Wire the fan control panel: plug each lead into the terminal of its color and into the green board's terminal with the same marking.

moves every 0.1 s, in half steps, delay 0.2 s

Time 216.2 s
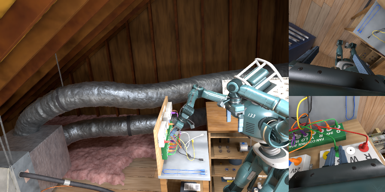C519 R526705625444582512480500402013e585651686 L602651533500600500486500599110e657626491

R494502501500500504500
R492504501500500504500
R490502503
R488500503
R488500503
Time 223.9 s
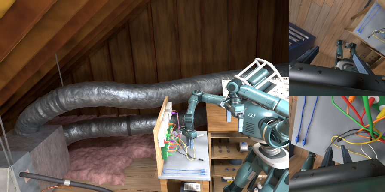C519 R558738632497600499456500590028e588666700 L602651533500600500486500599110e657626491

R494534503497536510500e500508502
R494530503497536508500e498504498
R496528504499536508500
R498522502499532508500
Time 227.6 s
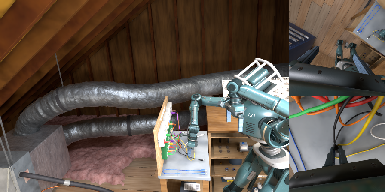C519 R556755634479598504522501597013e586675699 L602651533500600500486500599110e657626491

R508460505499468492500
R511460509499466490500
R513460511501466490500
R514462516501466492500
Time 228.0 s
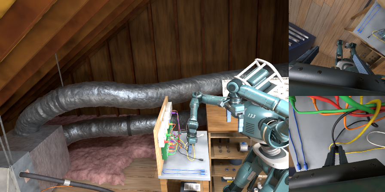C519 R557748635484599500501500600013e589670702 L602651533500600500486500599110e657626491

R514466518501466492500
R514468522503466492500
R514468524505466490500e513482513
R515470526505466490500e514484516
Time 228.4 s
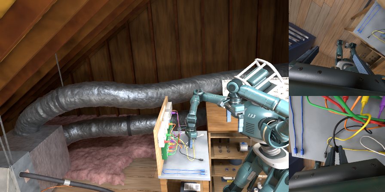C519 R560740638491600497476501597013e592667707 L602651533500600500486500599110e657626491

R513472530505466492500e516490518
R511476531505464492500e516494518
R509476533505464492500e515492514
R506478535507466493500
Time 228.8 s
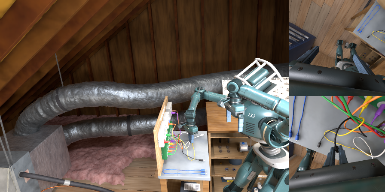C519 R563733644498600499452500588013e596665711 L602651533500600500486500599110e657626491

R506480537507466493500
R506480537507466495500
R504482537507468495500
R501488528507474495500
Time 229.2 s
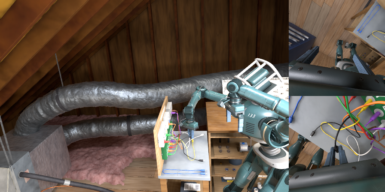C519 R565728651504600503430500572013e599663714 L602651533500600500486500599110e657626491

R500492520504480496500
hold
R502498502502496500500
R500500500
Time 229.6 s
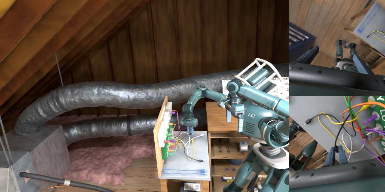C519 R566726658506599508417501556013e601663716 L602651533500600500486500599110e657626491

hold
R500500502
R501496506500494500500
R501492514502484498500
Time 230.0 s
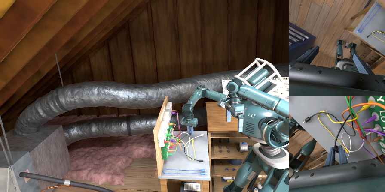C519 R566725658506599509416500555013e601663716 L602651533500600500486500599110e657626491

R499488524506474497500
R499484532508468497500
R498482534508464497500e511490507
R498482534508464497500e513490509
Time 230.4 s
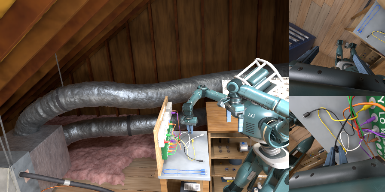C519 R566724661506599512411500545013e602663717 L602651533500600500486500599110e657626491

R498482536510464499500e513494509
R496482536510464499500
R496482536510464499500
R494482536510464499500
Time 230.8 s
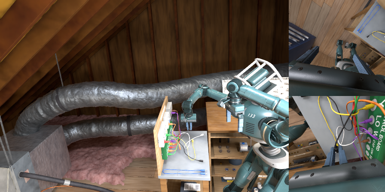C519 R565720668504598520402500520013e605662719 L602651533500600500486500599110e657626491

R494482536510464501500
R494482536510464501500
R494482538510464501500
R492484537510464503500
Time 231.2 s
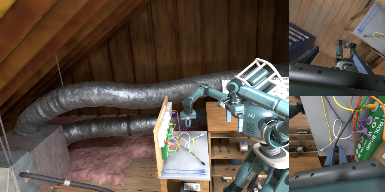C519 R563717676498596527400500492013e608662721 L602651533500600500486500599110e657626491

R490484537510464503500
R488482537508464503500
R488482535508466505500
R488484535510466505500
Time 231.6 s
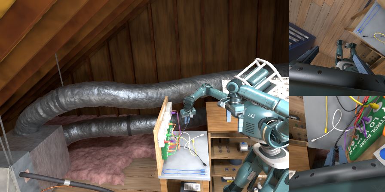C519 R562713684488594532406500466013e613663725 L602651533500600500486500599110e657626491

R486484535510464505500
R484486535507464507500
R484486535507464507500
R482486534507464507500
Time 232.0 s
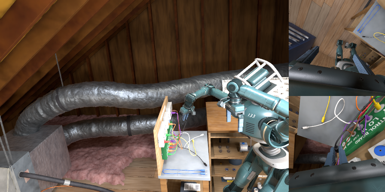C519 R559710691477591533418500442013e620665729 L602651533500600500486500599110e657626491

R481488532507464507500
R479488532505464509500
R475490530505464509500
R471492527505464509500
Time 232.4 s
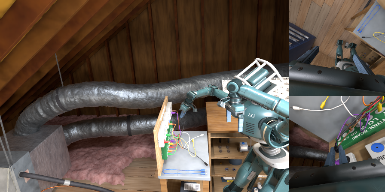C519 R555707698464588530437500422013e628670733 L602651533500600500486500599110e657626491

R470496521505464509500
R472498515505466509500
R475500509503470508500
R479502506501476506500
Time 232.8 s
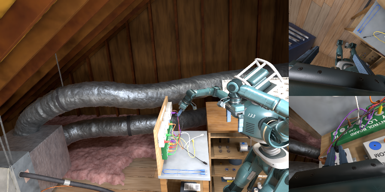C519 R549706704452585521460500408013e634674736 L602651533500600500486500599110e657626491

R487502505502484504500
R494500501500492502500
R496500500500496502500
hold
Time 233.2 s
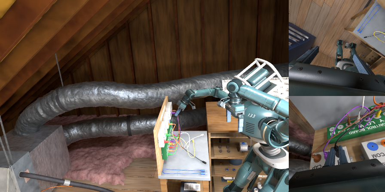C519 R544706705445582513477500403013e637675737 L602651533500600500486500599110e657626491

hold
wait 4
R498498502
R494498499
R490498499
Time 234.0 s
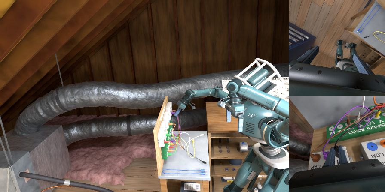C519 R544706705444582512479500402013e637676737 L602651533500600500486500599110e657626491

R490498501
R490498503
R490500503
R488500503
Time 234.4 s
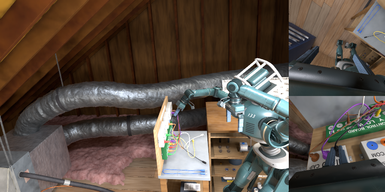C519 R542706705444582512479500402013e636675736 L602651533500600500486500599110e657626491

R485498505
R485498505
R485498505
R483498504
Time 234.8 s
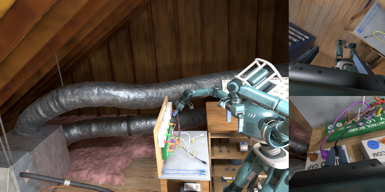C519 R540706706445583512479500402013e634674736 L602651533500600500486500599110e657626491

R481498506
R479498506
R477498506
R477498506e494488495
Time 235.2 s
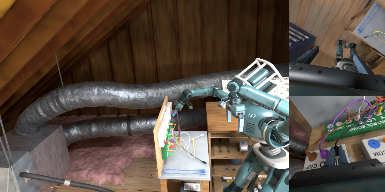C519 R539706706445583512479500402013e633673735 L602651532499600500486500599110e657626491

R471498507
R467498509501500506500
R494504501500500500500
hold
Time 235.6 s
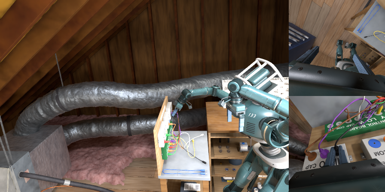C519 R538706706447584511479500402013e632671735 L603651532499600500486500599110e657626491

hold
hold
hold
hold
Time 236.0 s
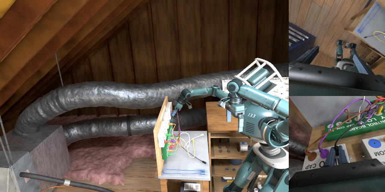C519 R538706706447584511479500402013e632672735 L602651533499600500486500599110e657626491

R496504500
R500504498
hold
hold
hold
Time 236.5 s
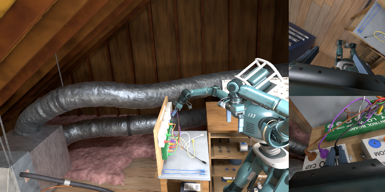C519 R538706706447584512479500402013e632672735 L602651533500600500486500599110e657626491

R500504498500500498512
hold
hold
hold
R504496500
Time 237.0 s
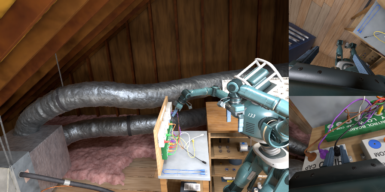C519 R538706706447584512479501402024e632672735 L602651533500600500486500599110e657626491

R508490499500504500500
R519482496500510502500
R531476493500518502500
R547476489500526500500
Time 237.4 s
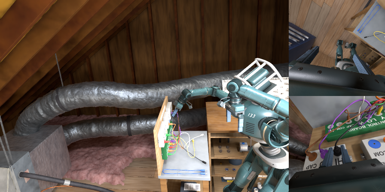C519 R539706706447584512478500402025e632672735 L602651533500600500486500599110e657626491

R562482484500532500500
R568494483500536500500
R568510481500538500500
R567524479500538498500
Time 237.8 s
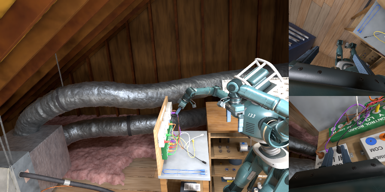C519 R549701704449583522461500408025e634672736 L602651533500600500486500599110e657626491

R563536478500538498500
R557546478500538500500
R548552479500538500500
R542558480500538500500
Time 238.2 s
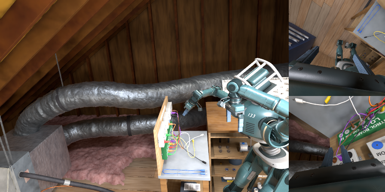C519 R563705699457583535436500423025e634673736 L602651533500600500486500599110e657626491

R534564481500538500500e463484486
R528568481500538500500
R522568482500538500500
R518572484498538498500
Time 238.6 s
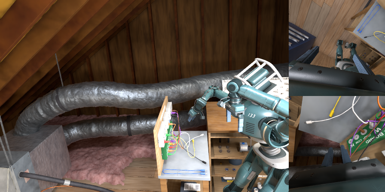C519 R573717695468583547417500444025e628671734 L602651533500600500486500599110e657626491

R511572487498538500500
R505574488500538500500
R499574490500538500500
R497570492500538500500
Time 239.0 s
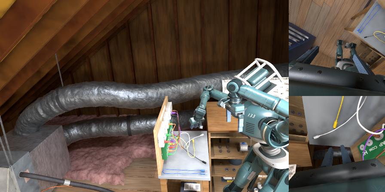C519 R577732692483583554405500469025e616670728 L602651533500600500486500599110e657626491

R496564496500538500500
R496546498500532500500
R498528498500522502500
R500514500498514502500
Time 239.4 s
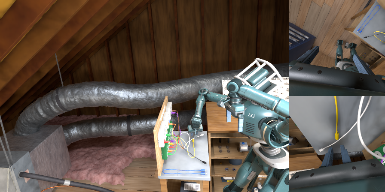C519 R576748690499582557400500498025e606674721 L602651533500600500486500599110e657626491

R498506500498508500500e496494498
R498504500
hold
hold
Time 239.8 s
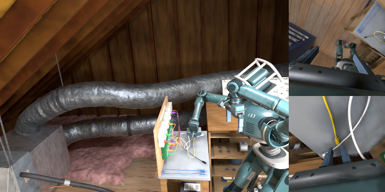C519 R576752690506582556401500511025e603675719 L602651533500600500486500599110e657626491

hold
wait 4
R502500502
hold
R502500500
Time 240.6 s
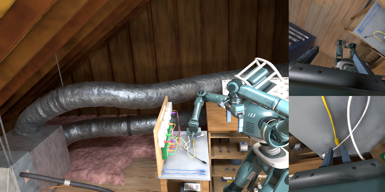C519 R576752690506582556401500511025e603675719 L602651533500600500486500599110e657625490

hold
hold
R494510495502500500495e494512495 Le500508504
R491522493e485516486
R492526495
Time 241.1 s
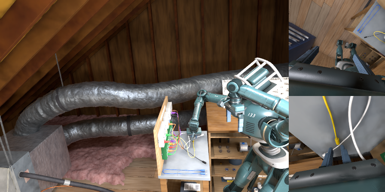C519 R576752690506582556401500511025e603675719 L602651533500600500486500599110e657625490

R496524498
R500522502
R500516504
R499508506
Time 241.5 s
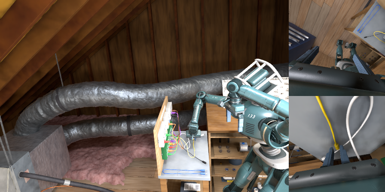C519 R575757689506582557401500511020e601678717 L602651533500600500486500599110e657626491

R500504504
hold
hold
R500500500500500500480
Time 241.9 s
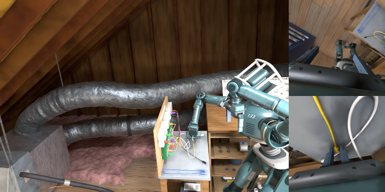C519 R575759690506582557401500511020e601679717 L602651533500600500486500599110e657626491

hold
hold
hold
hold
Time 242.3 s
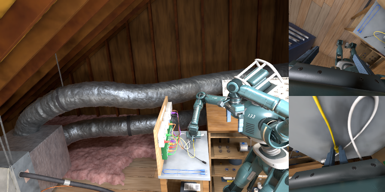C519 R575759690506582557401500511013e601679717 L602651533500600500486500599110e657626491

hold
R503492488500498500500
R504476476498494500500
R505444468496488500500
R507418469494486499500
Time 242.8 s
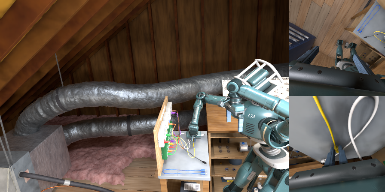C519 R575759689506582557401500510012e601678717 L602651533500600500486500599110e657626491

R508420477494484499500
R505436486494484499500
R501466494498490500500
hold
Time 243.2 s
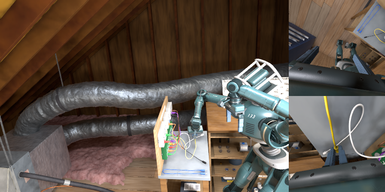C519 R577744683500584554400500500012e603673719 L602651533500600500486500599110e657626491

hold
hold
hold
hold
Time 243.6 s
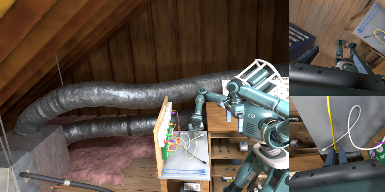C519 R577740682497585553400500495012e604672720 L602651533500600500486500599110e657626491

R500500500
hold
R500496498500498500500
R499482494500490500500
R497462486500482500500e502478500
R495442471500472500500e495468489
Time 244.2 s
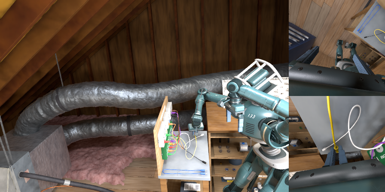C519 R577740682497585553400500495012e604672720 L602651533500600500486500599110e657626491

R490430457502466500500
R484428446502464500500e481448472
R478434441502462500500e479442466
R474440437502462500500e478446459
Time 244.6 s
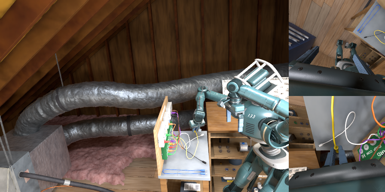C519 R575728676487584552403500475012e603666718 L602651533500600500486500599110e657626491

R471448435500464500500e482444456
R465452432500464500500e483450454
R459458431500462502500e482466458
R453464431500462502500
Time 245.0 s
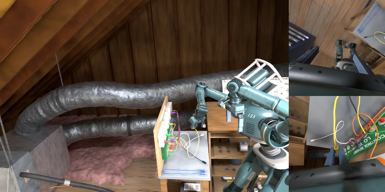C519 R570715663473584547414500449012e598653709 L602651533500600500486500599110e657626491

R447470434500462502500
R440476437500462502500
R434482443500462502500
R427488448500462502500
